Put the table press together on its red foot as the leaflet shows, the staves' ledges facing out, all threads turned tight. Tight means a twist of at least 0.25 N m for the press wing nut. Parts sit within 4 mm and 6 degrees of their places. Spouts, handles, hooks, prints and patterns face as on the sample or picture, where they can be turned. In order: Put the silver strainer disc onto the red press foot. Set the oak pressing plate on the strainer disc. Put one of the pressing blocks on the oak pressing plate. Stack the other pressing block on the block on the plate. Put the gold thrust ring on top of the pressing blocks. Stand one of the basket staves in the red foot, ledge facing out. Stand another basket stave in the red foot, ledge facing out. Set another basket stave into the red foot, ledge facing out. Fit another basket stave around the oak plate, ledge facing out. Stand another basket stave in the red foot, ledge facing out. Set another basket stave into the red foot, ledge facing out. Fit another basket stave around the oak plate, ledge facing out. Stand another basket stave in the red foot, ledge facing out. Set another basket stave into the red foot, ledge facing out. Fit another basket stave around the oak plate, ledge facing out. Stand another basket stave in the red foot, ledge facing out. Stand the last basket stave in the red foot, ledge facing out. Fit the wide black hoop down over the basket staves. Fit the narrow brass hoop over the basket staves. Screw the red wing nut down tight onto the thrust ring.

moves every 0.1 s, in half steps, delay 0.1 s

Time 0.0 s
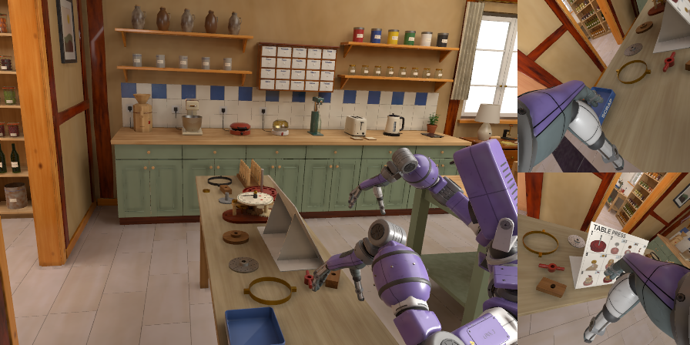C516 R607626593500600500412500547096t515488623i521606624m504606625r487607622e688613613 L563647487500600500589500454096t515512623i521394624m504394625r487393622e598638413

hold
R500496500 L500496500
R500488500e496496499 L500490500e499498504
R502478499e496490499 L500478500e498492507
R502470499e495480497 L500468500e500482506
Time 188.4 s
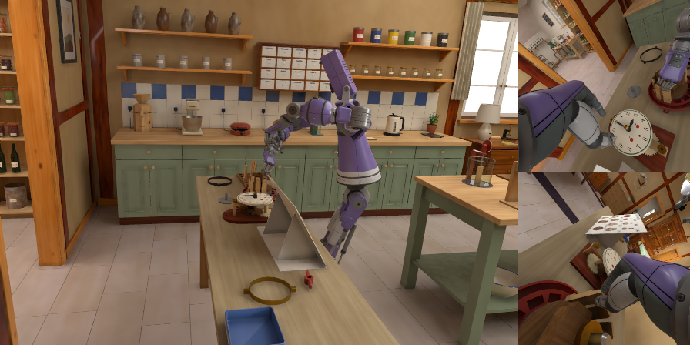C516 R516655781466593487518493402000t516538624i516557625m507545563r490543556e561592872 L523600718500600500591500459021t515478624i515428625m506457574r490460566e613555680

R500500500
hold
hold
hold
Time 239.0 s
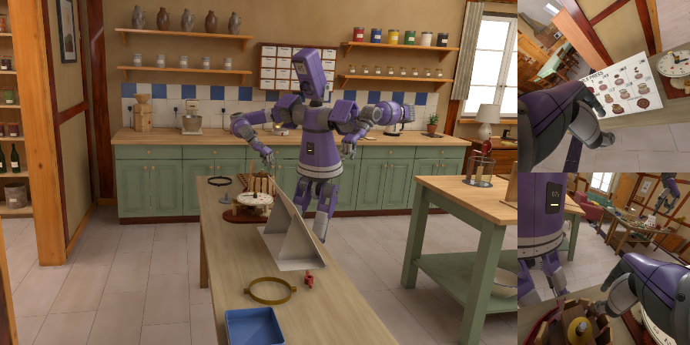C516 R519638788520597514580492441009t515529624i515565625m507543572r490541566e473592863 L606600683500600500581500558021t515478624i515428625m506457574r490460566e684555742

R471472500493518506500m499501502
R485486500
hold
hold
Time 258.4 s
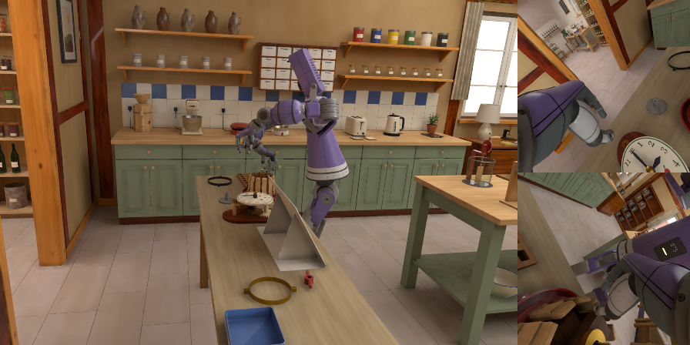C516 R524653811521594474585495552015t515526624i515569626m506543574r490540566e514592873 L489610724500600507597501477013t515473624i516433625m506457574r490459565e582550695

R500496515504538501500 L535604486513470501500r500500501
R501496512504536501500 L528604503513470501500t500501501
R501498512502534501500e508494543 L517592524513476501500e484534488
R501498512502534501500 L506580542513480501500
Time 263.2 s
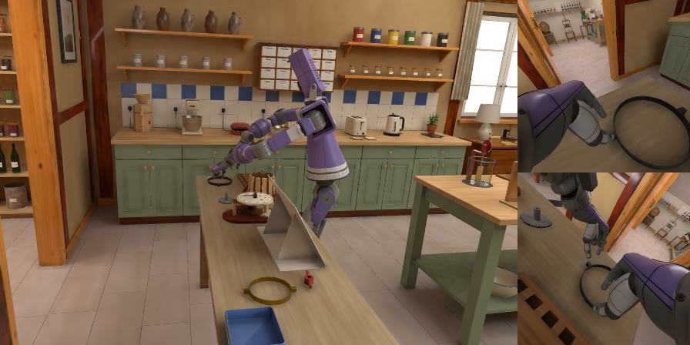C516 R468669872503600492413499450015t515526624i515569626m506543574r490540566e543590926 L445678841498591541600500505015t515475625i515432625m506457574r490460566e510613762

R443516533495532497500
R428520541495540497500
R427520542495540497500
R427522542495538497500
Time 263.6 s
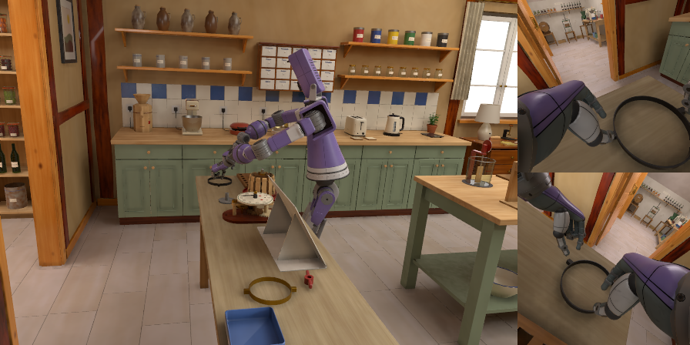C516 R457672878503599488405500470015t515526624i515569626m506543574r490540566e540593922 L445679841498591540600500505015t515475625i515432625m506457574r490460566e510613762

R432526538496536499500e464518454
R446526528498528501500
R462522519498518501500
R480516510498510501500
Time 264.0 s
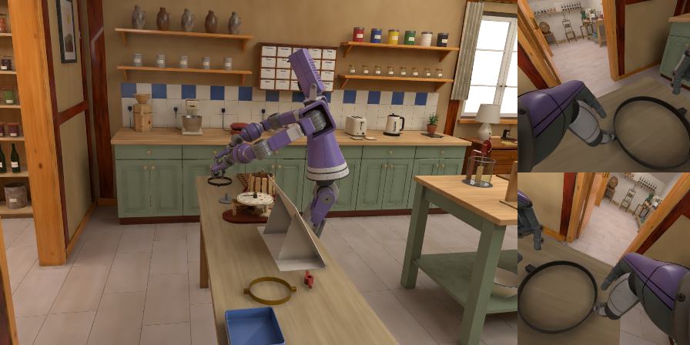C516 R444677885502599485400500492015t515526624i515569626m506543574r490540566e533597914 L445678841498591541600500505015t515475625i515432625m506457574r490460566e510613762

R491506505
hold
hold
R503512503 L502512501
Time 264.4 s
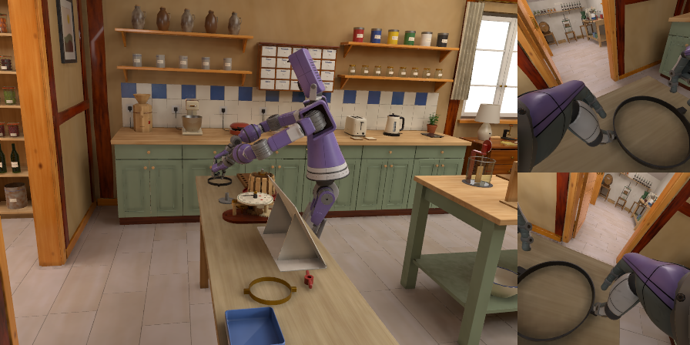C516 R443679886501599484400500495015t515526624i515569626m506543574r490540566e532599911 L445678841498591541600500505015t515475625i515432625m506457574r490460566e510613762

R508524506 L503526503
R510538507502502499500 L506538507500502500500
R508542506 L506542507
R505540505 L503540503
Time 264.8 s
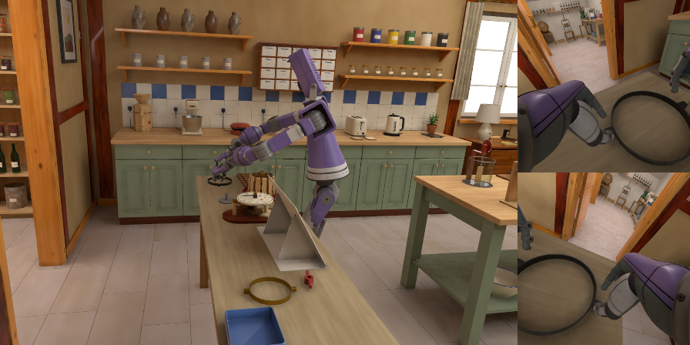C516 R444684887501599485400500496015t515526624i515569626m506543574r490540566e532601910 L446684842499591541600500504015t515475625i515432625m506457574r490460566e512615764

R502532501 L501534502
R500518500 L500518500
hold
hold
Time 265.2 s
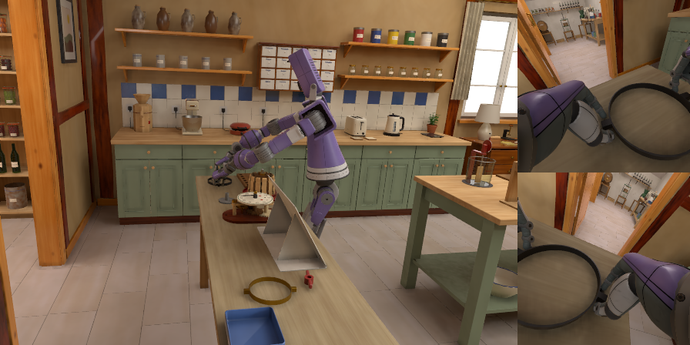C516 R445690887501599485400500496015t515526624i515569626m506543574r490540566e532606907 L446690842499591541600500504015t515475625i515432625m506457574r490460566e513618767

hold
R502502501500502500500
R503502503 L502500501
hold
hold
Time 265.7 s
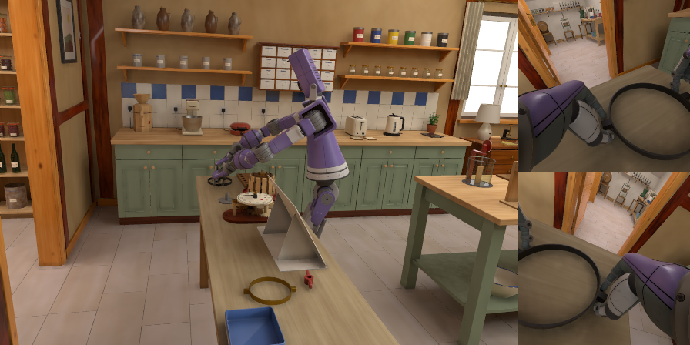C516 R445690888501599485400500497015t515526624i515569626m506543574r490540566e532606907 L446690842499591541600500504015t515475625i515432625m506457574r490460566e513618767

hold
Rt500504500i500495500 Lt500494500i500503501
hold
Ri500494500 Lt500494500i500504500
Rt499504500i500494500 Lt500494500i500507500
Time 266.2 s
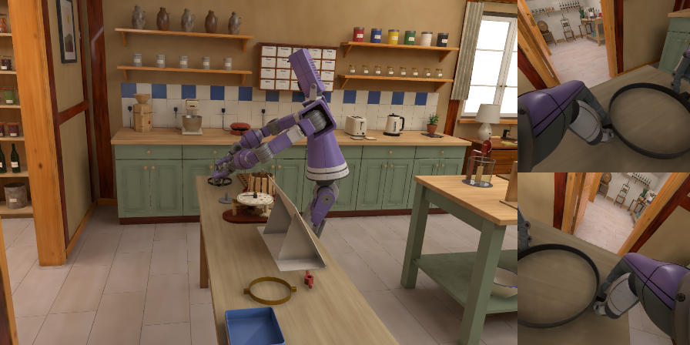C516 R445690888501599485400500497011t516528624i516565626m506543574r490540566e532606907 L446690842499591541600500504011t515471625i515434626m506457574r490460566e513618767

Ri500494500 Lt500495500i500507500
Rt499503500i500494500 Lt500495500i501506500
Rt500503500i501494500 Lt500495500i501507500
Rt500504500i500498499 Lt500497499i501505499
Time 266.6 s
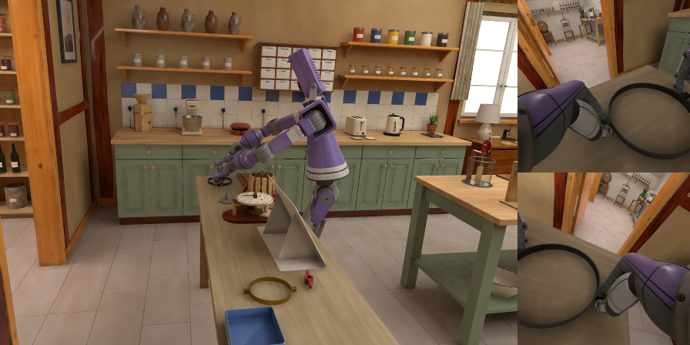C516 R445690888501599485400500497004t515532624i516559626m506544574r490540566e532606907 L446690842499591541600500504002t515465625i515440626m506457574r490460566e513618767

Rt500502500 Lt501490496i502511496m500500498r500500498
Rt501506498i501492497m500500499r500500499 L500502500t502484494i503516493m500500497r500500497
Rt501511496i502485495m500500497r500500497 Lt502481493i503518493
Rt502516494i503481493 Lm500500497r500500497
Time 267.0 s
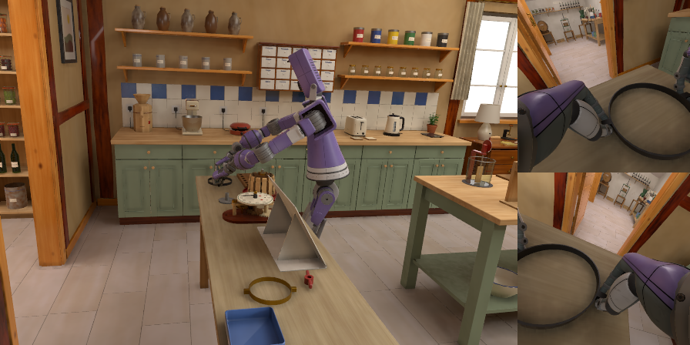C516 R445690888501599485400500497002t515534624i516558625m506544574r490540566e532606907 L446690842499591541600500504000t515464624i516442626m506456573r490460564e514618767

R500490500m500500497r500500497 L500490500m500500497r500500497
R500474500i503484494m500500497r500500497 L500474500m500500497
R500452500m500500497 L500452500m500500497r500500497e485476477
R502430499m500500497r500500497 L500432500e481468470
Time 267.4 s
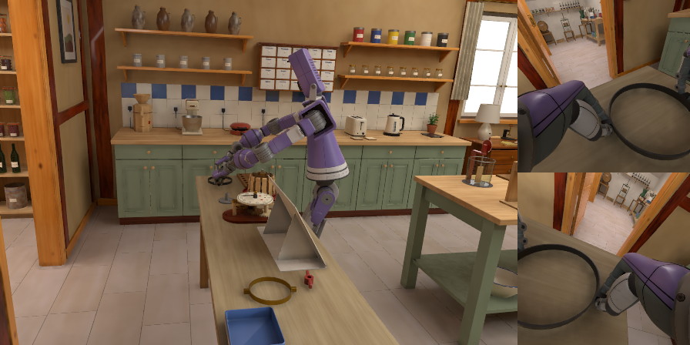C516 R445688888501599485400500497001t515534624i516555625m506544571r490540562e533604909 L446688842499591541600500504000t515464624i517443626m506456569r490459561e513618766

R502418501e509446539 L500418500m500500497r500499497e481464470
R502414499m500500497r500501497e510446535 L500412500e484462471
R502412499e511450530 L500410500m500500497r500499498e482458474
R502412499e511454526 L502414499e483460478
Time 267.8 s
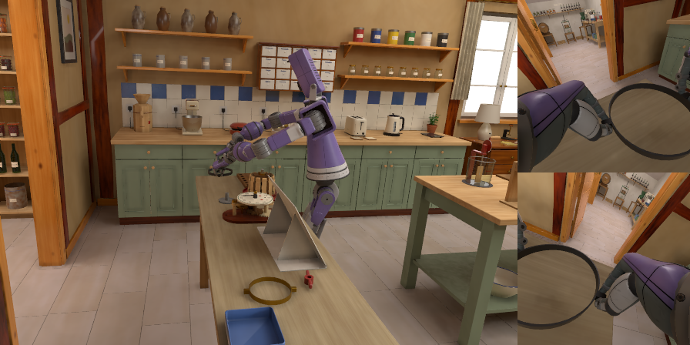C516 R445672888500599485400500497001t515534624i517555626m506544567r490540559e534594917 L446671842498591541600500504000t515464624i517443626m506456566r490459558e509610760

R500410500m500500497r500501498e510456522 L500412500m500499498r500499499e484458482
R500410500e509458518 L500412500e485458485
R500414500e509460516 L500412500e486458487
R500410500m500501499r500501499e508460514 L500410500e487458489
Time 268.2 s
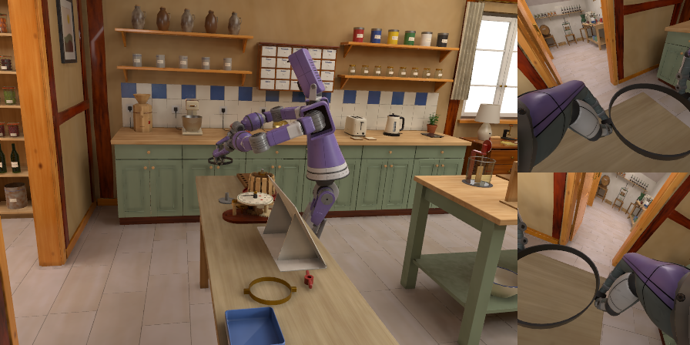C516 R445653888500599485400500497001t515534624i517555626m507544564r490542557e537585922 L446653842498591541600500504000t516464624i517442626m506455564r490458557e506602756

R500422500e507466510 L500424500e490462493
R500438500e506472507 L500438500e493470496
R500462500 L500460500e497480497
R500484500
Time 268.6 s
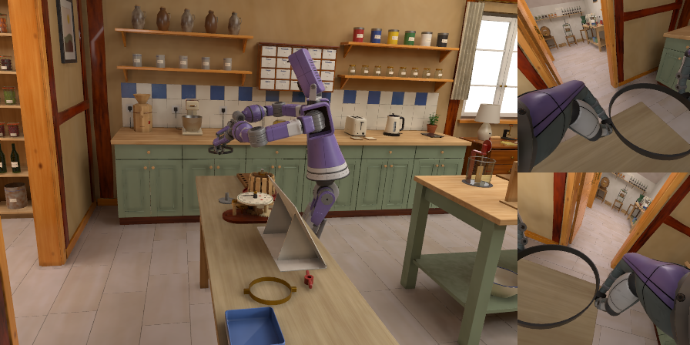C516 R445637888500599485400500497001t516534624i517555626m507545563r490543556e538578924 L446637842498591541600500504000t516464624i517442626m506455563r490458556e504594754

R500496500 L500496500
hold
hold
B499501500
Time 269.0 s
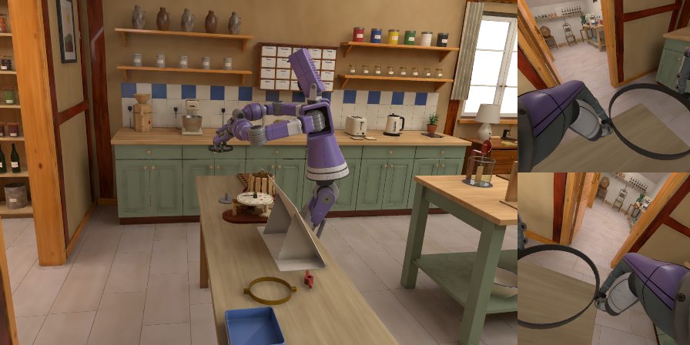C516 R445635888501599485400500497001t516534624i517555626m507545563r490543556e538577924 L447635842499591541600500504000t516464624i517442626m506455563r490458556e503593754

B496504500
B493508500
B488513500
B484517500
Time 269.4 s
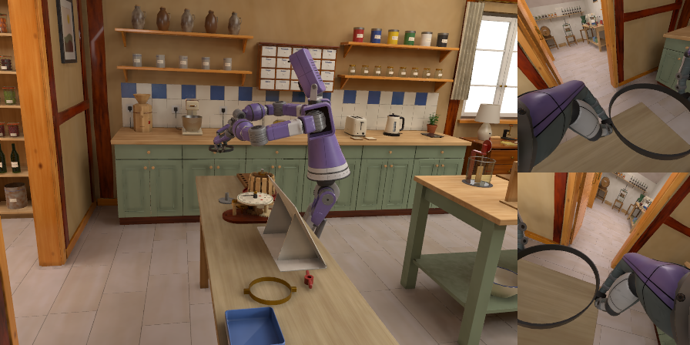C516 R447635886501599484400500497001t516534624i517555626m507545563r490543556e539577922 L448635840499591540600500504000t516464624i517442626m506455563r490458556e505593752

Lt503482494m500500499r500499499 B481521500
B477525500
B474528500
B471531500
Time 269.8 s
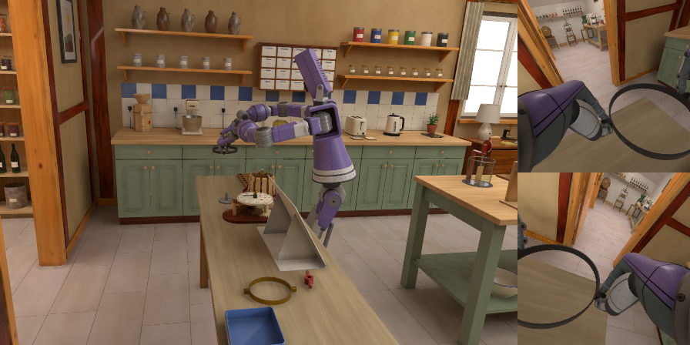C516 R454635876501599484400500497001t516534624i517555626m507545563r490543556e546577913 L455635830499591540600500504000t516464624i517442626m506455563r490457556e511593743

B469534500
B466536499
B466537499
B464539500
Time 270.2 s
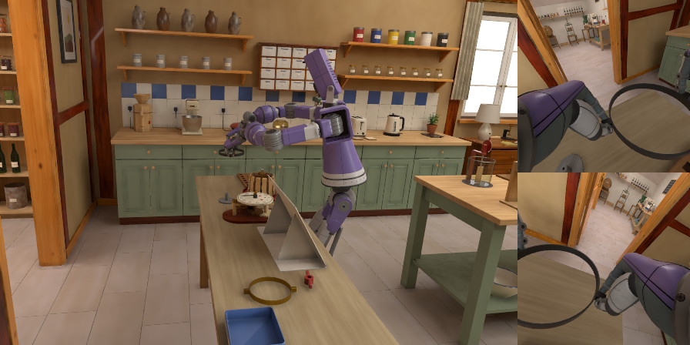C516 R466635860501599485400500497001t516534624i517555626m507545563r490543556e557577898 L467635814499591541600500504000t516464625i517442626m506455563r490457556e522593728

B463540500
B463540500
B464539500
B465538500
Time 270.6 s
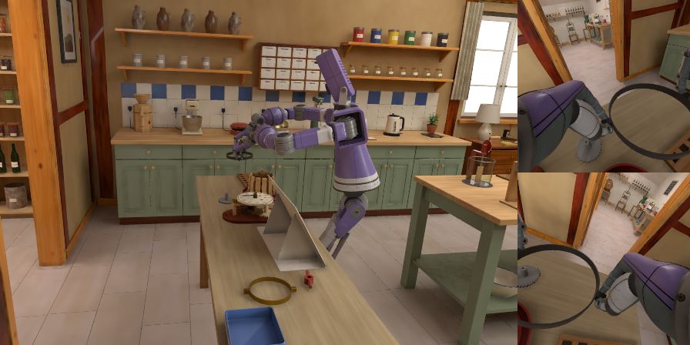C516 R479635841501599485400500497001t516534624i517555626m507545563r490543556e570577879 L480635795499591541600500504000t516464625i517442626m506455563r490457556e535593709

B466536500
B468535500
B469533500
B471531499
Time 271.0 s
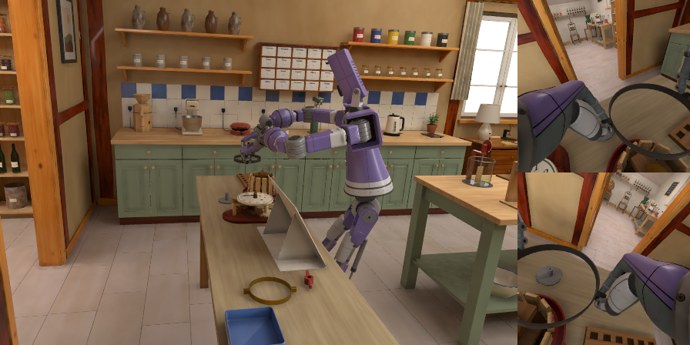C516 R491635824501599485400500497001t516534624i517555626m507545563r490543556e582577862 L492635778499591541600500504000t516464625i517442626m506455563r490457556e548593692

B475527499
B478524500
B481520500
B485516500
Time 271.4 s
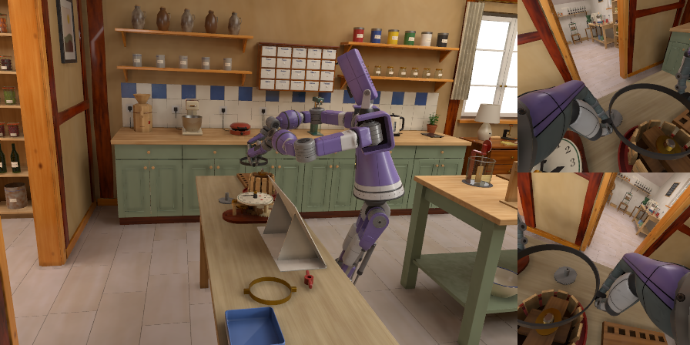C516 R500635812501599485400500497001t516534624i517555626m507545563r490543556e592577849 L501635766499591541600500504000t516464625i517442626m506455563r490457556e557593679

B489512500
B493507500
hold
hold
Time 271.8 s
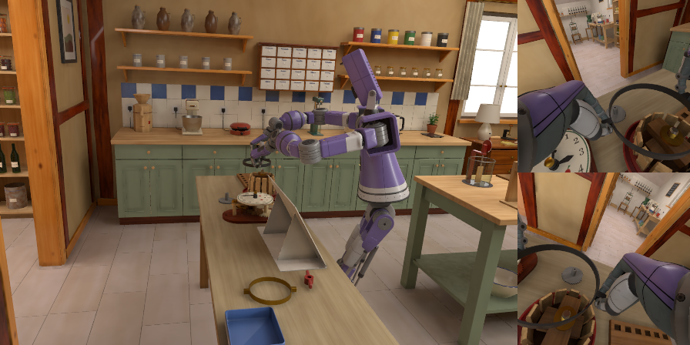C516 R504635807500599485400500497001t516534624i517555626m507545563r490543556e596577843 L505635761499591541600500503000t516464625i517442626m506455563r490457556e561593673

hold
hold
hold
R504504513499496502500 L512504513501496502500
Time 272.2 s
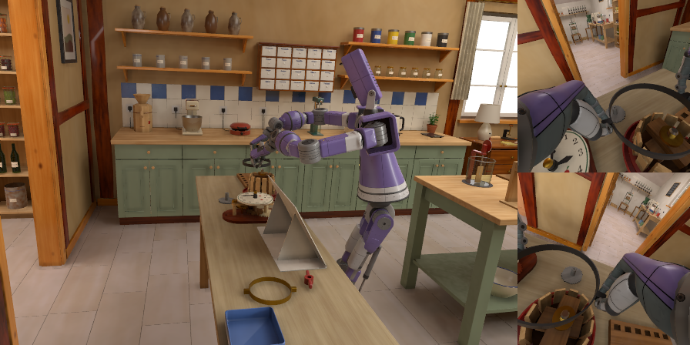C516 R503635808501599485400500497001t516534624i517555626m507545563r490543556e596577843 L504635762499591541600500503000t516464625i517442626m506455563r490457556e561593674

R507512531499490504500 L523510531499490504500
R516524548497482505500 L545520550497484505500
R524530549497478505500 L559528554497478505500
R522548540499480502500 L556548542499480502500
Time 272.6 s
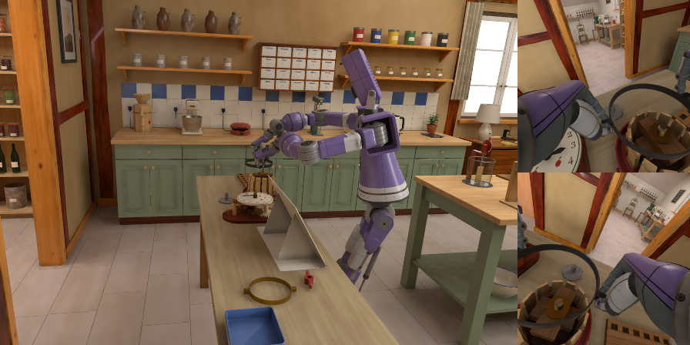C516 R505638814499599483401497488001t516534624i517555626m507545563r490543556e600579846 L511638769493592539599503512000t516464625i517442626m506455563r490457556e561596678

R511562524500486500500 L537560527498484501500e508534537
R502560508500492500500 L515560510e508526523
R501544502 L505544503500496500500e507518509
R500522500 L502524499
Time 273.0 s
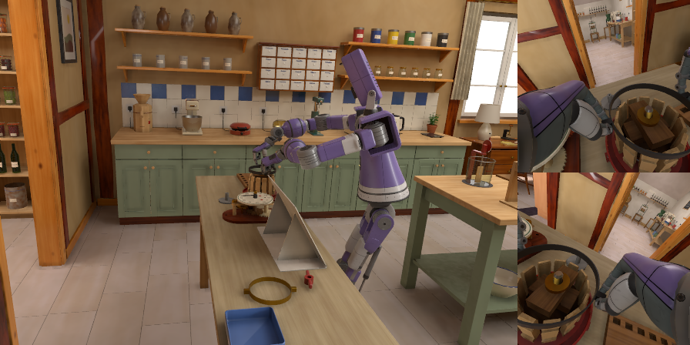C516 R508650819500599483402496479001t516534624i517555626m507545563r490543556e602585846 L517649774489592538598503521000t516464625i517442626m506455563r490457556e563603686

R502510499
hold
hold
hold
R500502500 L499504498
